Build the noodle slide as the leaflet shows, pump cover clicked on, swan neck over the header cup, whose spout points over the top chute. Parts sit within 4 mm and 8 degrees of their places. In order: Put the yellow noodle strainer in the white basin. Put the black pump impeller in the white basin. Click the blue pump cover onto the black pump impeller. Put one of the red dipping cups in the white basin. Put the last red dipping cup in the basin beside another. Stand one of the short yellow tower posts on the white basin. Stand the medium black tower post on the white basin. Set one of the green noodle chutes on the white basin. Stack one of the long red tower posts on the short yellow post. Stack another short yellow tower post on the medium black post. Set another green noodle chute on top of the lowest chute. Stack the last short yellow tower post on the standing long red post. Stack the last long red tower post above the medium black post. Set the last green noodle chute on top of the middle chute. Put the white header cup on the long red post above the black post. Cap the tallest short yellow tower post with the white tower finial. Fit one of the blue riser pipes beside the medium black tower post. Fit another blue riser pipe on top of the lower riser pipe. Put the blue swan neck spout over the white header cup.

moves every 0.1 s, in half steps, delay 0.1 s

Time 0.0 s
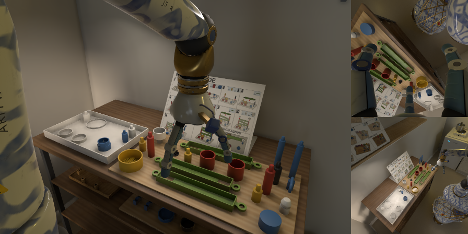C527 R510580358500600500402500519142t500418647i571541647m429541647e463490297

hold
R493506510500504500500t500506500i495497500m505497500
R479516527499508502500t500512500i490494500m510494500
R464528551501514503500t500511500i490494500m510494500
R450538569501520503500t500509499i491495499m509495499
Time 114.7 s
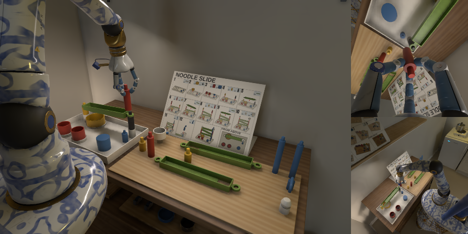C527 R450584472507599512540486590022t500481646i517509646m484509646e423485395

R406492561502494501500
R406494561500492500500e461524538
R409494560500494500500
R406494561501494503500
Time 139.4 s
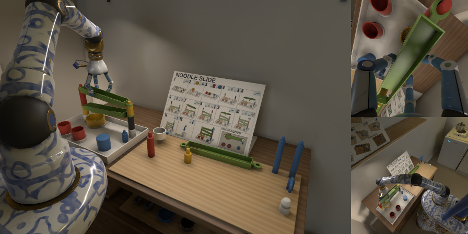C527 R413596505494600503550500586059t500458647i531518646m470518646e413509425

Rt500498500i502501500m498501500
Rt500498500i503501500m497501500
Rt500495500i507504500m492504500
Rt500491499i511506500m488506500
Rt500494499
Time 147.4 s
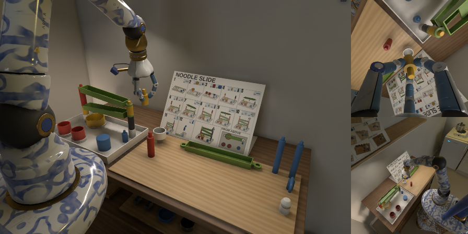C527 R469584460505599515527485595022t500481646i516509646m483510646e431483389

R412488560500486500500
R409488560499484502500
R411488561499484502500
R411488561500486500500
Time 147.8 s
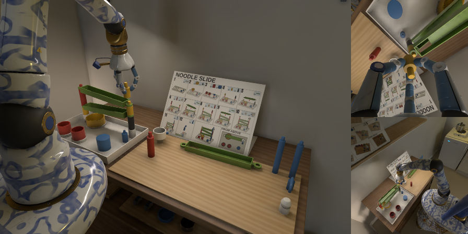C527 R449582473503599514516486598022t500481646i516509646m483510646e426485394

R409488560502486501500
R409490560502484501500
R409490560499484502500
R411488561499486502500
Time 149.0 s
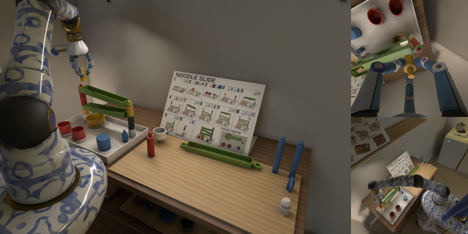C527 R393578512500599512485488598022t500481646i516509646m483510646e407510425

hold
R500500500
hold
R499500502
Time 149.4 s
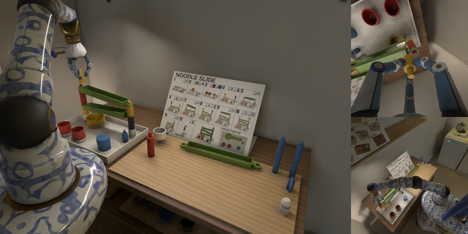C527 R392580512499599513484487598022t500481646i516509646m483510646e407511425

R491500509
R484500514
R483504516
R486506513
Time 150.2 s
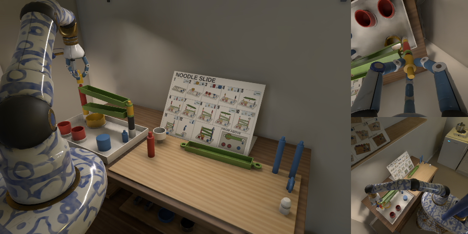C527 R388582516498599513485487598022t500481646i516509646m483510646e406516428

R500516500
R500516500
R500512500
hold
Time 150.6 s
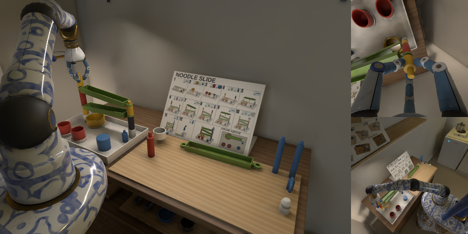C527 R388585516498599513485487598022t500481646i516509646m483510646e405517429

hold
hold
R500504500
R500510500t500511495i486493493m514492493
Rt500504498i495497498m505497498
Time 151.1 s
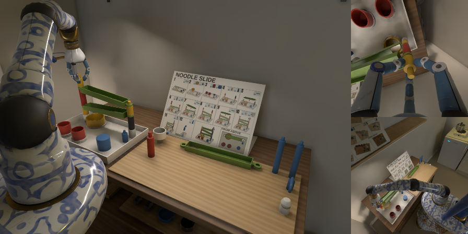C527 R388586516498599513485487598022t500481646i516509646m483510646e405517429

Rt500499500i501500500m499500500
Rt500499500i501501500m499501500
Rt500498500i501501500m499501500
Rt500498500i502501500m498501500
Rt500494500i505503500m495502500
Ri505503500m496502500
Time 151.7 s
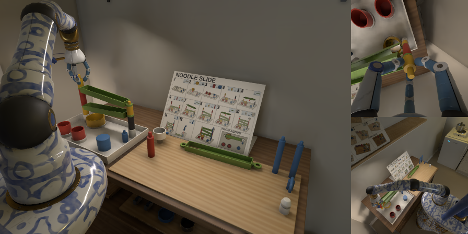C527 R388587516498599513485487598029t500478646i519511646m480511646e405517429

hold
R501494498t500498500
R501478498
R501458498
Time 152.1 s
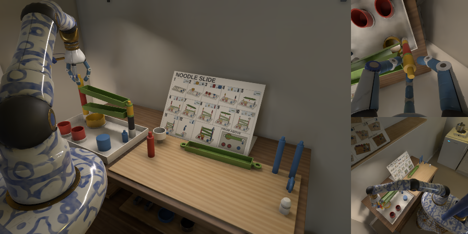C527 R388586516498599513485487598038t500473646i523514646m477513646e406516428

R503442499m499501500
R507436495
R533442472498500499500
R560456450496498498500e522430450
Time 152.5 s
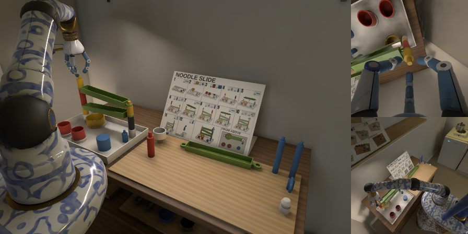C527 R389574515498599513485487598039t500473646i524514646m476514646e407512426

R578484435
R582514430496500500500
R585530430
R584534431494500499500
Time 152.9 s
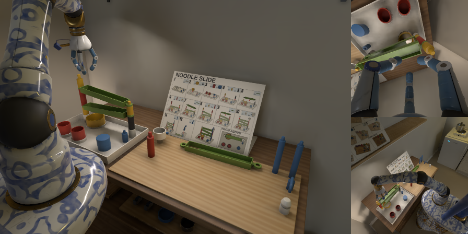C527 R403572503498599512484488598039t500473646i524514646m476514646e412499415

R584534431
R584534431495500497500
R584534431
R583536433496500500500
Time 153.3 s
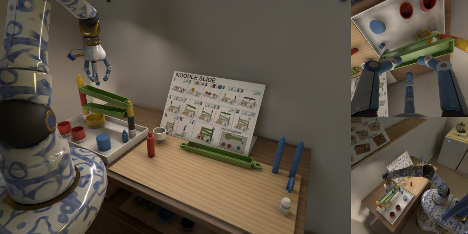C527 R422579488499600509484491598039t500473646i524514646m476514646e420491405

R584536431494500499500
R584534431
R583534433496500498500
R584536431496500500500
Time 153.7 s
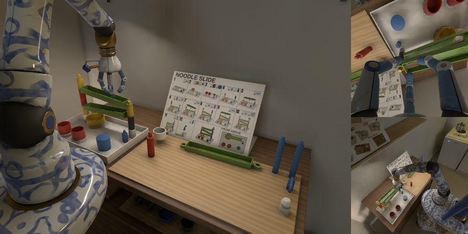C527 R442588471499600506483494598039t500472646i524514646m476514646e427486397

R584536431496500500500
R583534433494500499500
R581534432
R580538434496500498500
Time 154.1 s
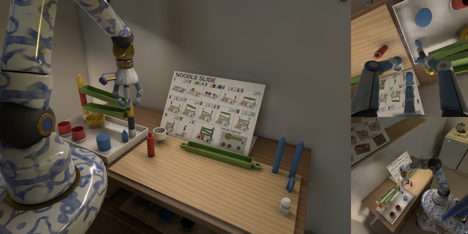C527 R458595458499600504483496599039t500472646i524514646m476514646e432485395

R576540438496500498500
R568542444
R549542458496500498500
R532536474
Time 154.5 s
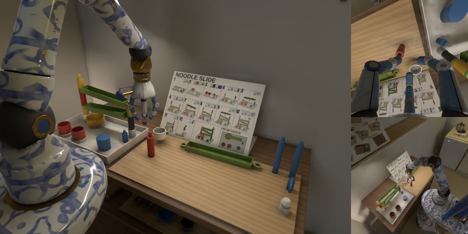C527 R474604445499600501483498599039t500472646i524514646m476514646e439486395

R515522490
hold
hold
hold
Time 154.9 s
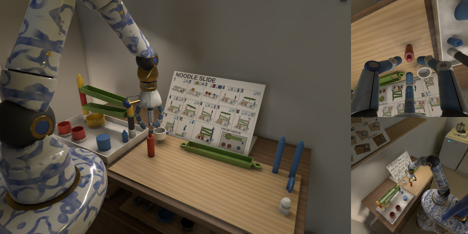C527 R478609441500600500483500599039t500472646i524514646m476514646e442488396

hold
hold
R497500501
hold
hold
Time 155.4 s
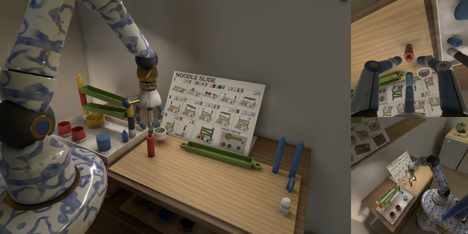C527 R478609441500600500483500599039t500472646i524514646m476514646e442488397

hold
R500516500
R501532498e506514523
R501542498
R500542500
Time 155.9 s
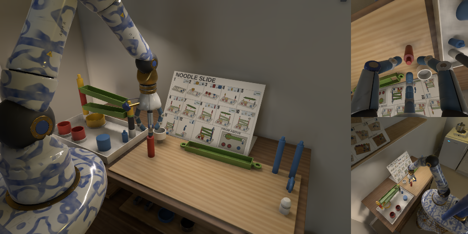C527 R478612441500600500483500599039t500472646i524514646m476514646e443489399

R500534500
R500526500
hold
R500504500
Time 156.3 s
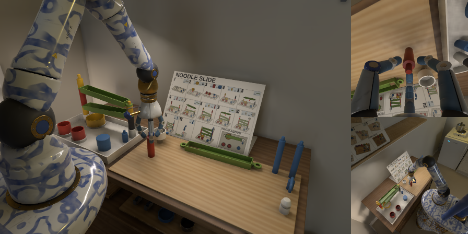C527 R478620441500600500483500599039t500472646i524514646m476514646e445493403

hold
Rt500504500i496497500m504498500
Rt500510500i491495500m509495500
Rt500511500i490494500m510494500
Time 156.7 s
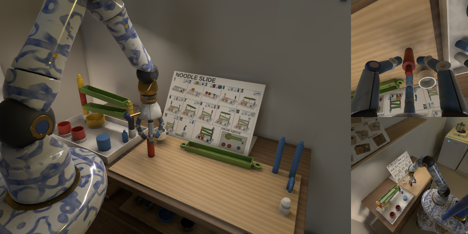C527 R478621441500600500483500599035t500475646i522512646m478513646e445493404

Rt500501500i498499500m502499500
Rt500504497i492495495m507496496
Rt500510494i485491490m513492491
Rt500512494i485491491m514492492
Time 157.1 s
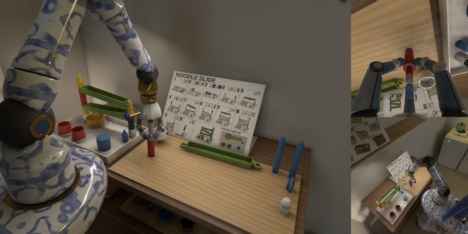C527 R478621441500600500483500599023t500480646i516509646m483509645e445493404

Rt500509496i489493494m510495495
hold
hold
R500478500
R500456500
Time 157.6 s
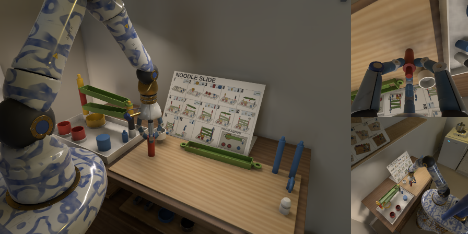C527 R478621441500600500483500599023t500480645i516509645m483509645e445493404

R494440506
R486430518t500510496i489492494m511494495
R474422536t500511495i487491492m513493493
R464418551t500513494i485490491m515492492
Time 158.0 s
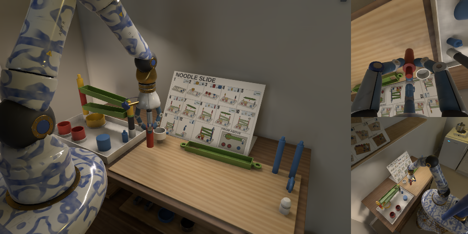C527 R477609443500600501483499599022t500480645i516509645m483509645e441488398

R458418562500500500500i484489490m516491491
R456420565i484489491
R455422564500500500500
R456424565501500498500
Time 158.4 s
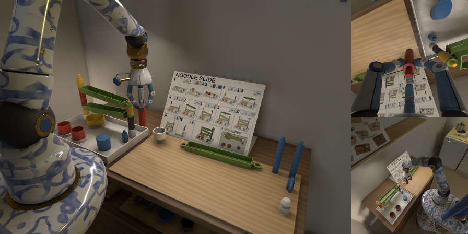C527 R468591455501600501483499599022t500480645i516509645m484509645e434485394

R455428567
R456436562
R464462551
R474488536500500500500
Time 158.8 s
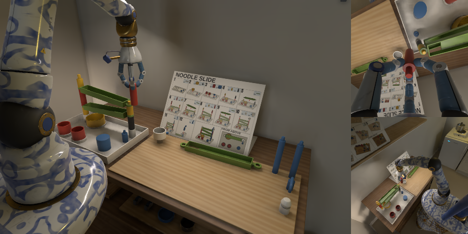C527 R458574470502600501483499599022t500480645i516509645m484509645e430486398

R487498520
R496500507t500509496i490492495m509495496
hold
hold
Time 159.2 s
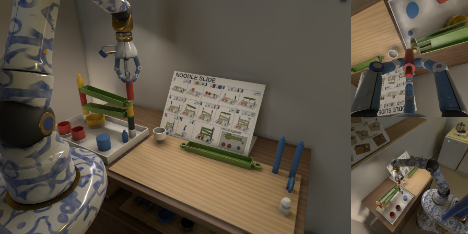C527 R455574474502600501483500599022t500480645i517509645m484509645e430487399

Rm509494496
R499500502
R495502509
R489502517501500503500
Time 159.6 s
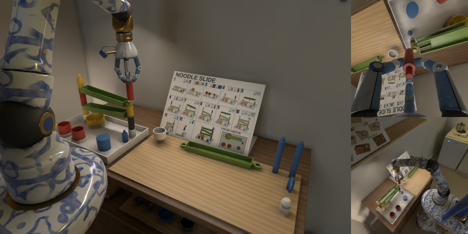C527 R455574474502600501483499599023t500480645i517509646m484509645e430487399

R489504517
R492506514
R495508509
R498508504
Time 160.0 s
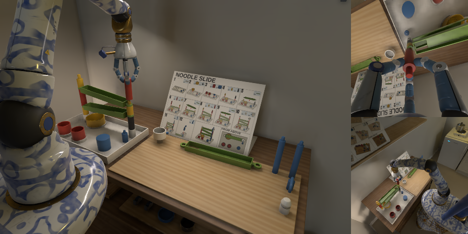C527 R453575478501600501483499599023t500480645i517509646m484509645e430489402

R498510499
R500512500
R500516500
R500518500
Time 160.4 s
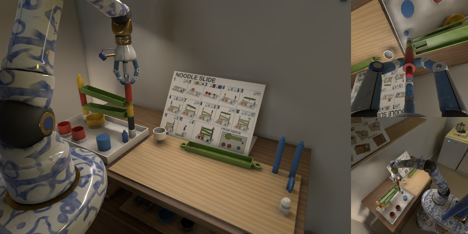C527 R453578478501600501483499599023t500480645i517509646m484509645e430489403

R500512500
hold
Ri490492494m508493495
hold
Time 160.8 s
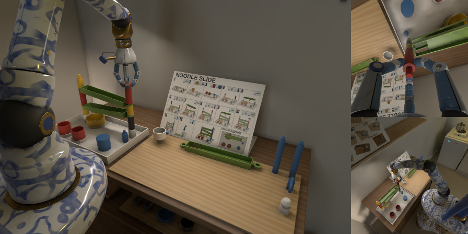C527 R453580478501600501483499599023t500480645i517509646m483509645e430490404

hold
R501504498
R501510498t500507497i493494496m506496497
Rt500503499i498498499m502498499
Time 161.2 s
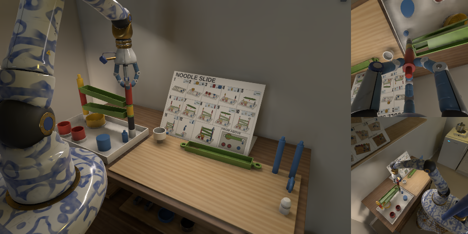C527 R453580478501600501483499599023t500480645i517509645m483509645e430490404

Rt500499500i501500500m499500500
R500500500t500499500i501501500m499501500
Rt500498500i501501500m498501500
Rt500498500i502501500m498501500
Rt500497500i503501500m497501500
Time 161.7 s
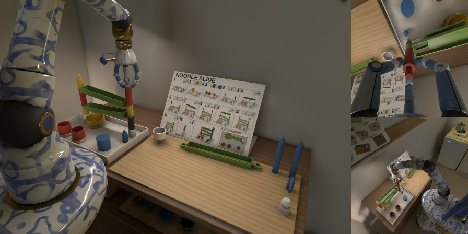C527 R453581478501600501483499599027t500477646i518510646m481510645e430490404

Rt500498500m498501500
Ri503501500m498501500
R500496500t500498500i502502500m498502500
R500480500i502502501m498502501
R500460500t500498501i502502501m498502501
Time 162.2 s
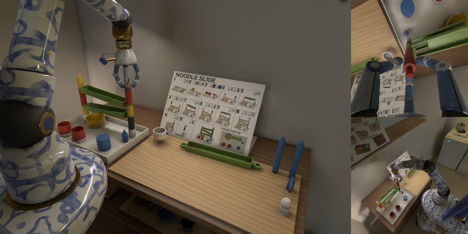C527 R453580478501600501483499599035t500474646i522512646m478512645e430490403

R501444498
R506438497500502500500
R536452487500508500500
R568476475499516502500t500497500i503502500m497502500
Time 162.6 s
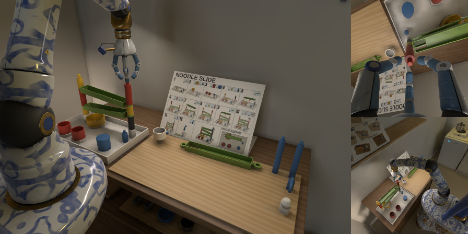C527 R454568477501600502485498599038t500473647i524513647m477513646e431488400

R585512468499518502500t500492500i507504500m492505500
R589542465500520500500t500487500i512507500m488507500
R589558465500520500500t500484500i514508500m486508500e523512512
R586562466500518500500t500485500i513508500m487508500
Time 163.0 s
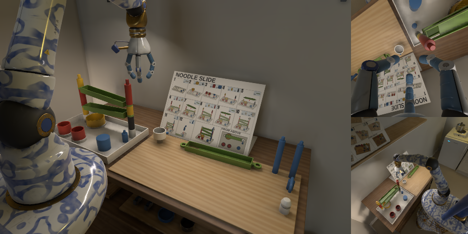C527 R472573470500600501499499600059t500462647i532519647m468519646e436489400

R585562468498518499500
R589562465498520499500i505503500
R588562467501520498500m498501500
R586562466501520498500
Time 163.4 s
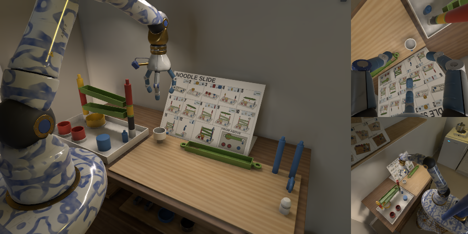C527 R489585464500600500511500599083t500450647i542525647m457525646e442492404

R584562465501518498500
R586562466500518500500
R586560466500520500500
R585562468501520498500
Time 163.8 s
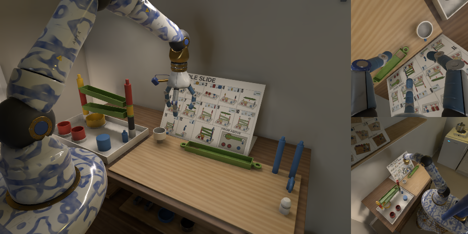C527 R509600455499600500527500596084t500450647i543525647m457525646e456502409

R583562467501518498500
R580562468501518498500
R577564471501516498500
R568562475501514498500
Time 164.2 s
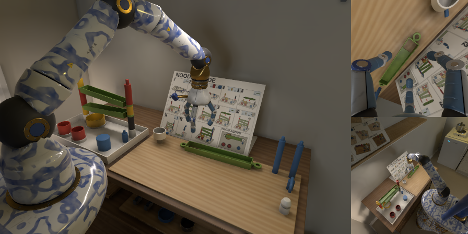C527 R527614448500600500540500592084t500450647i543525647m457525646e469513411

R548554482501510498500
R528544490501506498500
R512524495501504498500
R503508499
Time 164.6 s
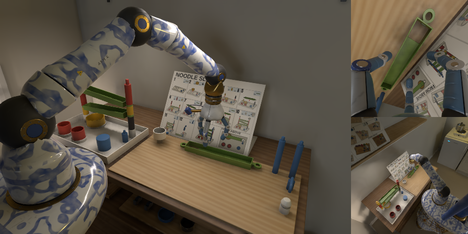C527 R536625445500600500546500589084t500450647i543525647m457525646e475521411

hold
hold
R498514499
R496530498
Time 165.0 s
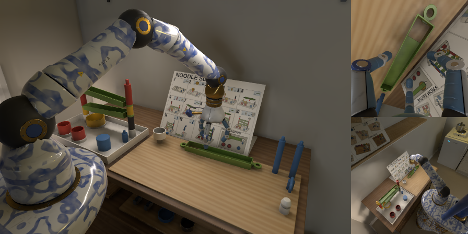C527 R536625445500600500546499589084t500450647i543525647m457525646e475520411

R496540498
R498540499
R500534500
R500524500
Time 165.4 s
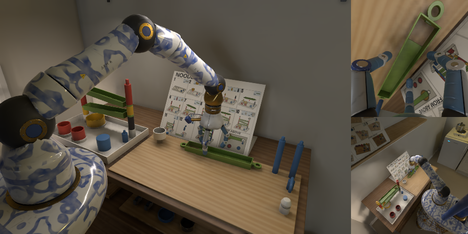C527 R536633444500600500546500589084t500450647i543525647m457525646e476524412

R500512500
hold
hold
Rt500503500i498499500m502498500
Rt500508500i493496500m507496500
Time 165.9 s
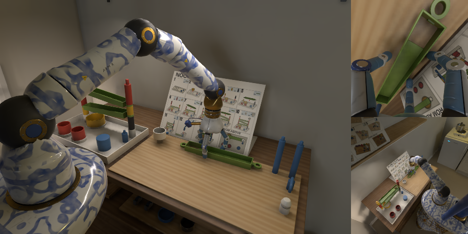C527 R536636445500600501546499589083t500450647i543525647m457525646e477526413

Rt500512500i490494500m510494500
Rt500512500i490494500m510494500
Rt500512500i489494500m510494500
Rt500502499i498498499m502499499
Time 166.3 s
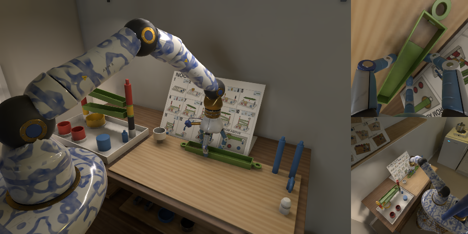C527 R536636445500600500546499589061t500461648i533520647m467520647e477526413

Rt500505498i496496498m505496498
Rt500509497i492493497m508493497
R500500500
Rt500512497i491492497m508493498
Ri493492498m507493498
Rt500511497i494492498m506492498
Ri495492498
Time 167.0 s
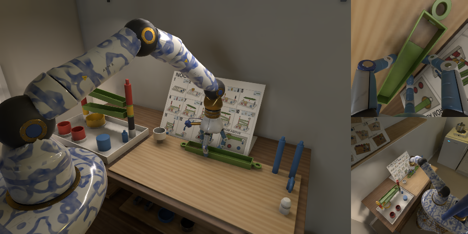C527 R536636445500600500546499589056t500461647i529519646m471519646e477526413

R500496500
R500480500
R500458500i495492498m504491498
R500438500
R500422500
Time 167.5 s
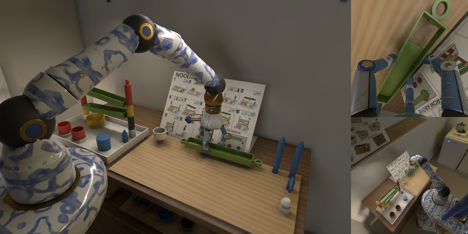C527 R536630445500600501546499589056t500461647i529518646m470518646e476524412

R500408500i496491498e476458490
R499396497e474456489
R500390500
R500388500i497492499m504492499
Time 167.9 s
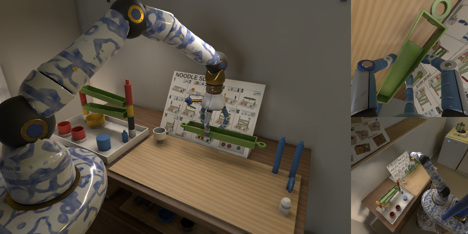C527 R536610444501600501546499589056t500461647i530518646m470517646e471514409

R500388500
R500388500
R495390502
R485394508
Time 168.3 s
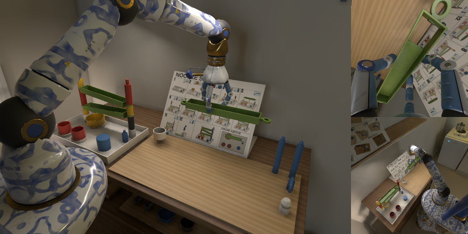C527 R536585445501600501546499589056t500460647i530518646m470517646e467506405

R464404517
R445416527497500501500
R424438537496500498500
R409462544
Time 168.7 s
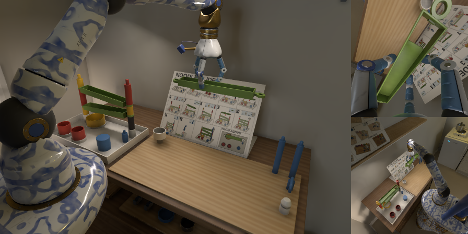C527 R524565450501600500546499589056t500460647i530518646m470517646e458498402

R400482547498502499500
R400490547498502499500
R402494548496502498500
R400494549
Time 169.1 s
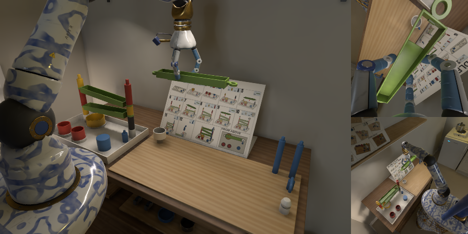C527 R506562459503600499547500588056t500460647i530518646m470517646e448493402

R400496549498500499500
R400496547498500499500
R402494548498502499500e456500515
R402496548496502498500
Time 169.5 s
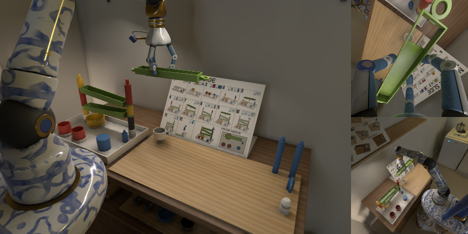C527 R482561471504600497548500588056t500460647i530518646m470517646e436491404

R400496549
R400494547498500499500
R400494547499500497500
R400496549499502497500
